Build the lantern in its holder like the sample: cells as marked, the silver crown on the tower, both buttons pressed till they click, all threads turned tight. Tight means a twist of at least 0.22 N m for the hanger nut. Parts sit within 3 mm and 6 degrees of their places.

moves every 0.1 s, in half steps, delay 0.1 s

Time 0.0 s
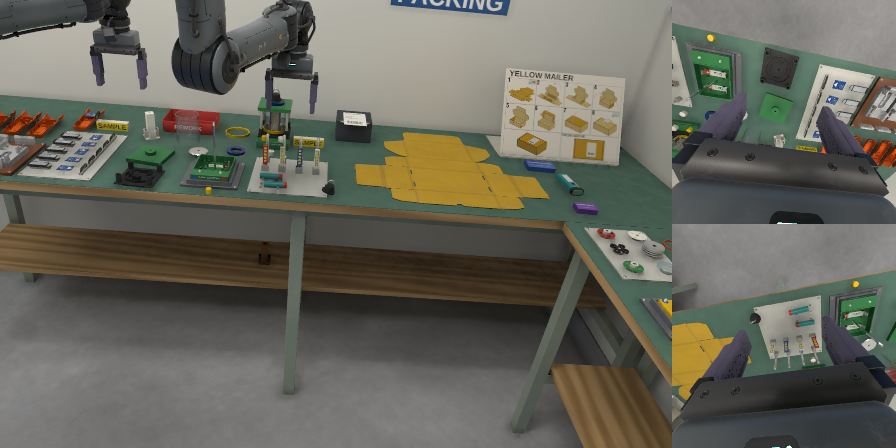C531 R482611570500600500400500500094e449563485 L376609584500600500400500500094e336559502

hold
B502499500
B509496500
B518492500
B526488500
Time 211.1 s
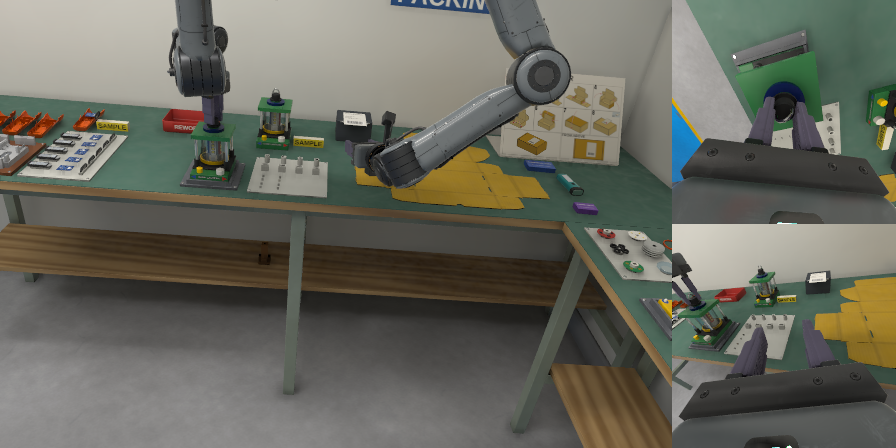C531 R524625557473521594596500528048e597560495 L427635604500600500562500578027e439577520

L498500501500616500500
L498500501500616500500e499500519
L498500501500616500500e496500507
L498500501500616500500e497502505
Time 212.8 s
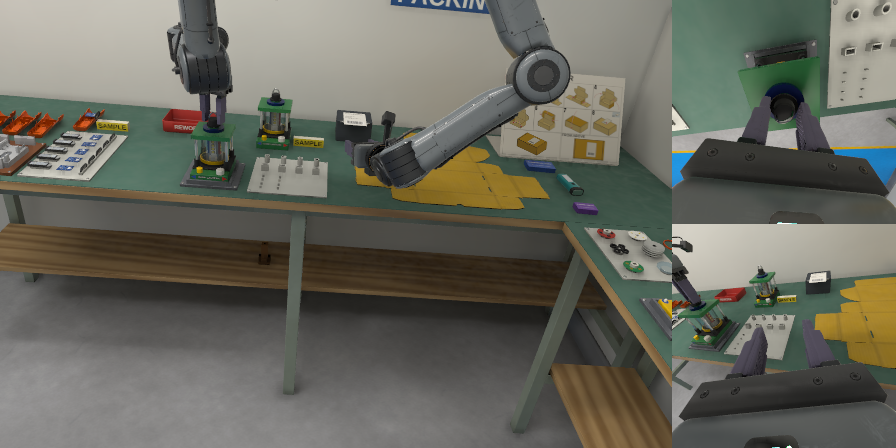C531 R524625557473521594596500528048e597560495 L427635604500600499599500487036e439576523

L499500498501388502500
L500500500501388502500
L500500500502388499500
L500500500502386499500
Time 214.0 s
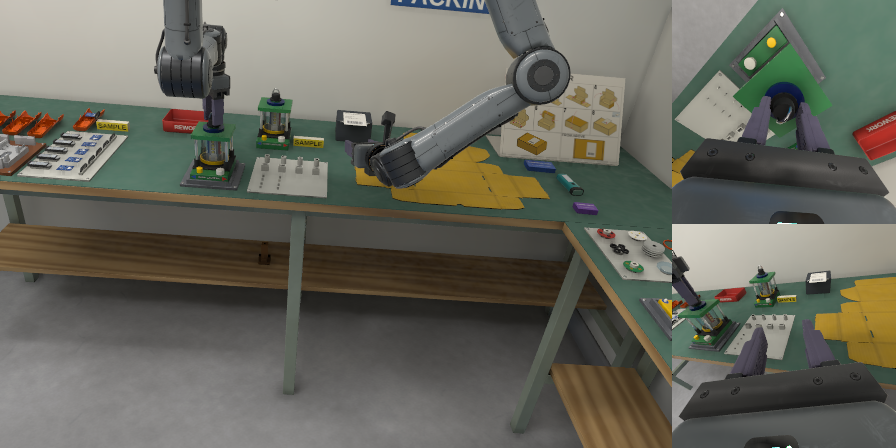C531 R524625557473521594596500528048e597560495 L427635604500600500420500560036e433576513

L500500500500388500500
L500500500500388500500
L500500500500386500500
L500500500500388500500
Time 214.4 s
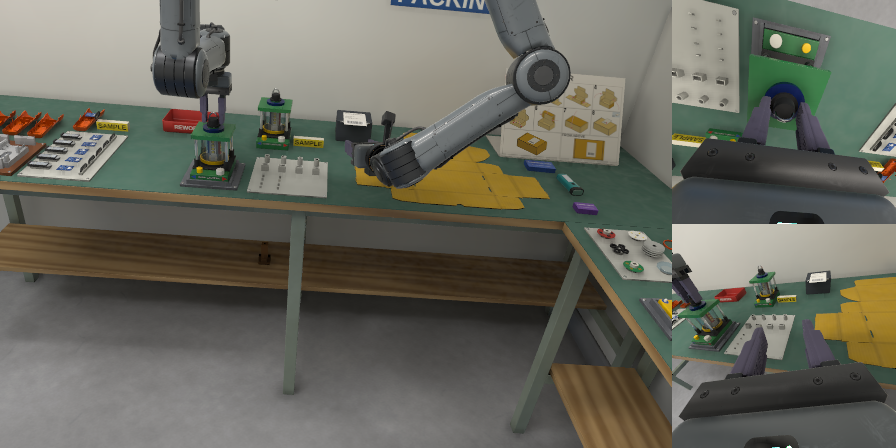C531 R524625557473521594596500528048e597560495 L427635604500600500403500477036e430576515

L500500500500388500500
L498500501500386500500
L498500501500388500500e486502525
L500500500500388500500
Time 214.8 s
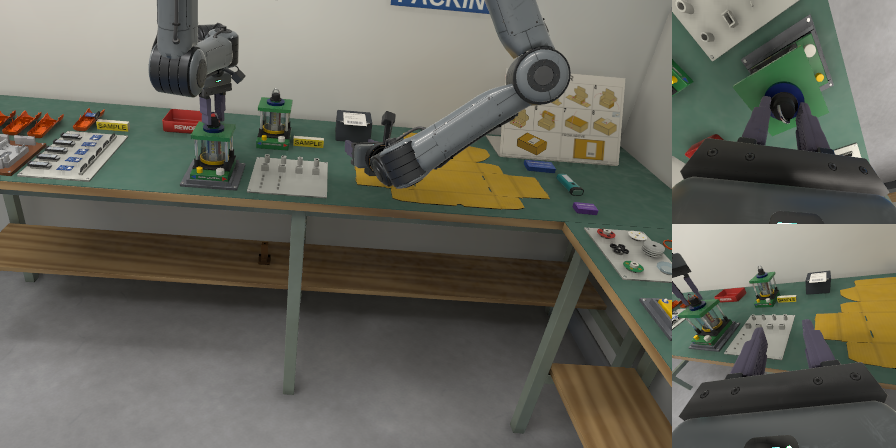C531 R524625557473521594596500528048e597560495 L427635604500600500455500411036e428576519

L501500502500388500500
L500500500500388500500
L500500500500388500500e489500514
L500500500500386500500e495500504
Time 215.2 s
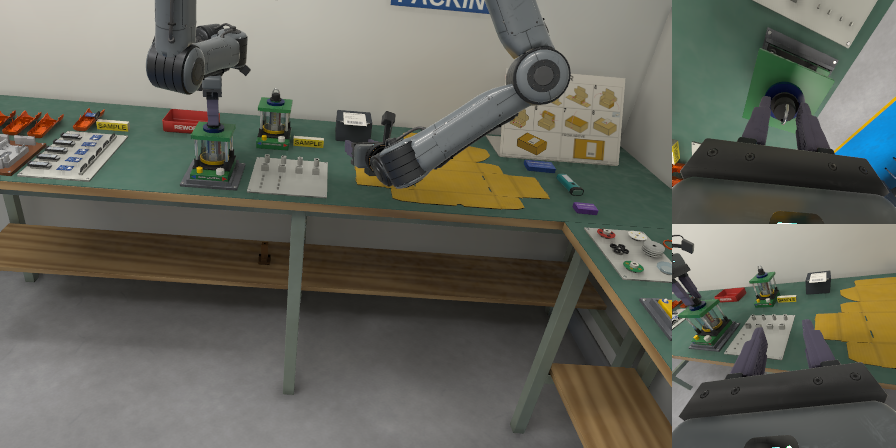C531 R524625557473521594596500528048e597560495 L427635604500600500540500408036e426577523

L499500498500386500500e497500503
L500500500500388500500e499498502
L500500500500406500464e500500500
L500500500500450500500
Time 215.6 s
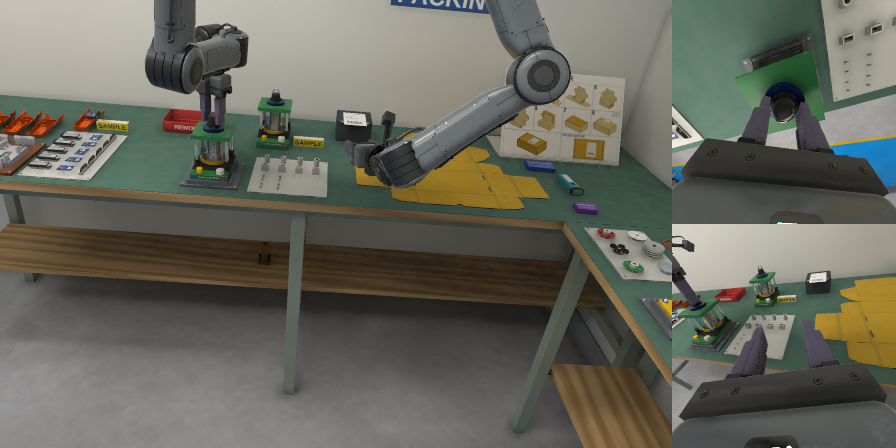C531 R524625557473521594596500528048e597560495 L427635604500600500594500467036e425576524

L500500500500486500500
hold
hold
hold
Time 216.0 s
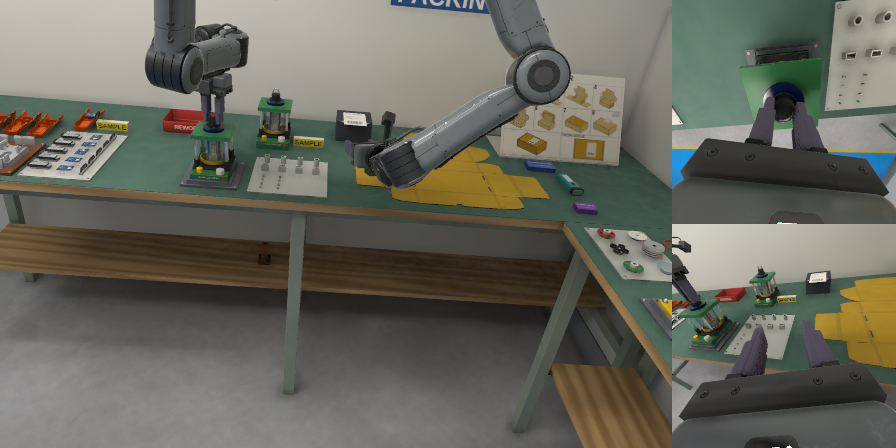C531 R524625557473521594596500528048e597560495 L427635604500600500596500473026e425576524

hold
hold
hold
L500500500500548500500
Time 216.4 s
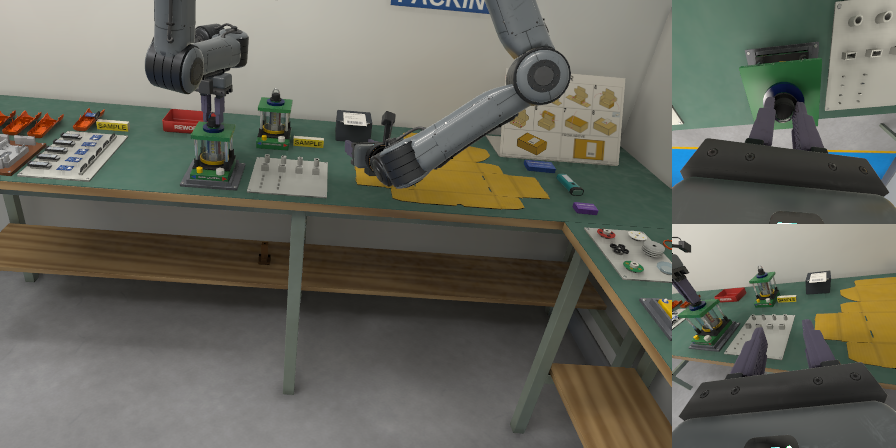C531 R524625557473521594596500528048e597560495 L427635604500600500596500472026e425576524

L500500500500598500500
L500500500500612500500
L500500500500614500500
L500500500500614500500
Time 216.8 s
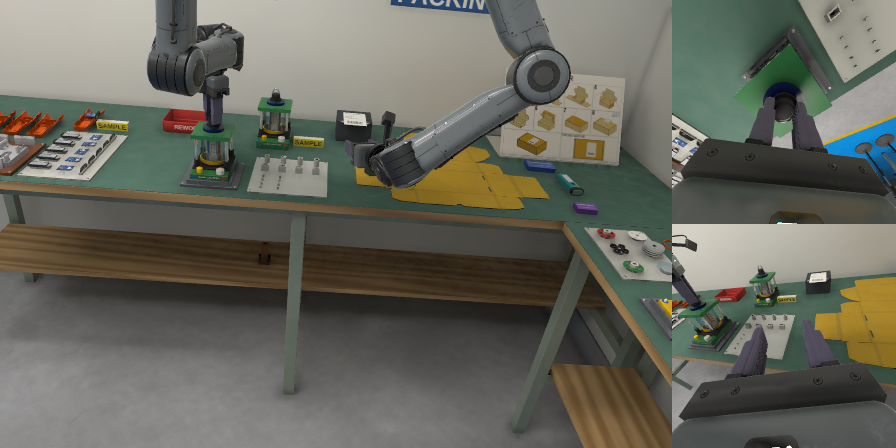C531 R524625557473521594596500528048e597560495 L427635604500600500547500412026e428577519

L500500500500612500500
L500500500500612500500
L500500500500614500500
L500500500500612500500
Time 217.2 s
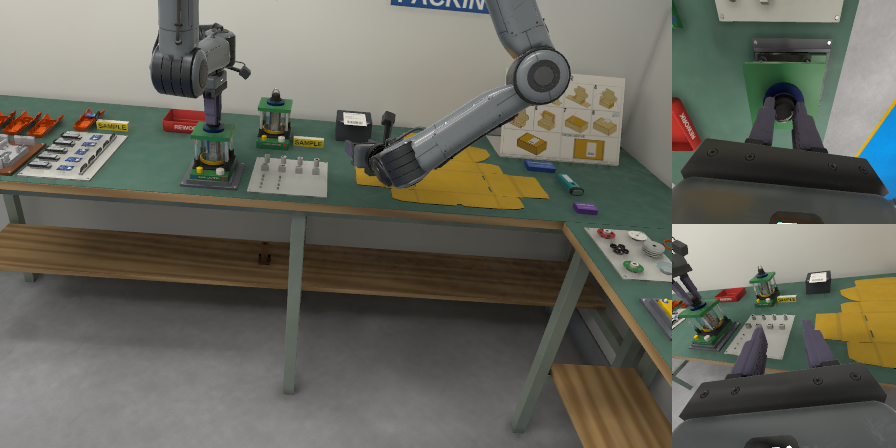C531 R524625557473521594596500528048e597560495 L427635604500600500462500408026e430576515

L500500500500612500500
L500500500500614500500
L500500500500614500500
L500500500500612500500
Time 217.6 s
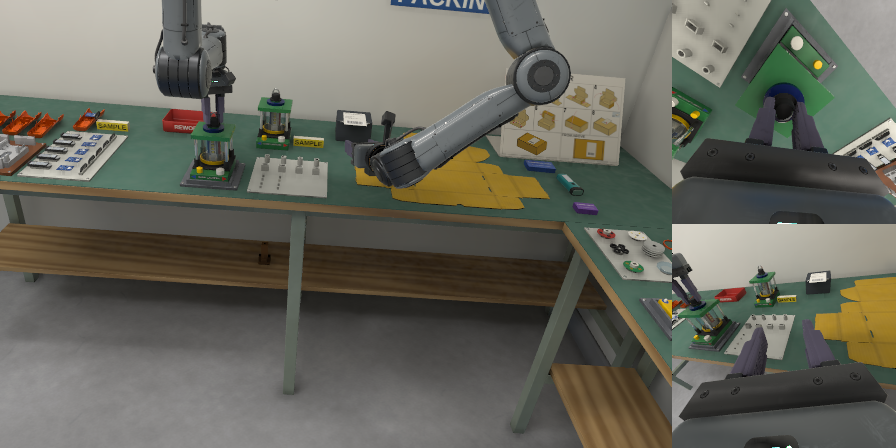C531 R524625557473521594596500528048e597560495 L427635604500600500404500470026e433576513

L500500500500612500500
L500500500500614500500
L500500500500614500500
L500500500500612500500
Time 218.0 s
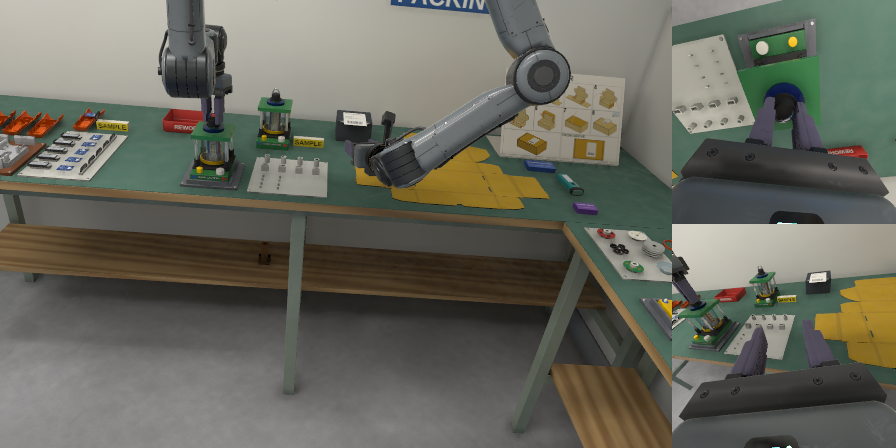C531 R524625557473521594596500528048e597560495 L427635604500600500416500554026e435576514

L500500500500612500500
L500500500500612500500
L500500500500614500500
L500500500500614500500
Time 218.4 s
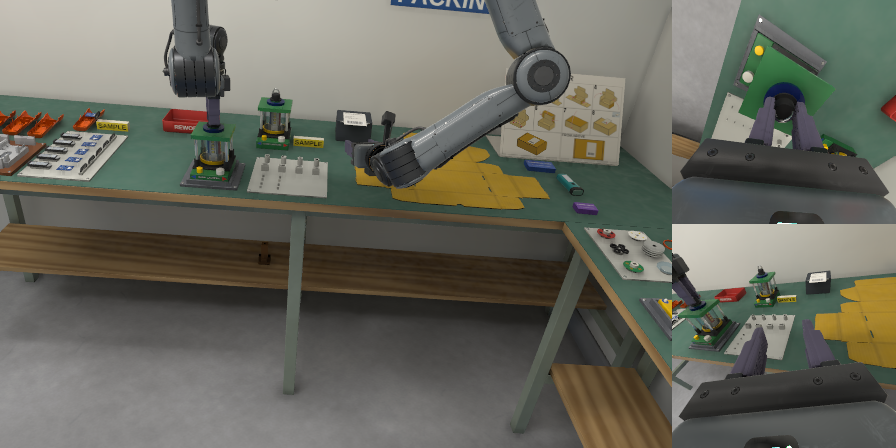C531 R524625557473521594596500528048e597560495 L427636604500600500488500599026e437576517

L500500500500612500500
L500500500500612500500
L500502500500614500500
L500502500500614500500
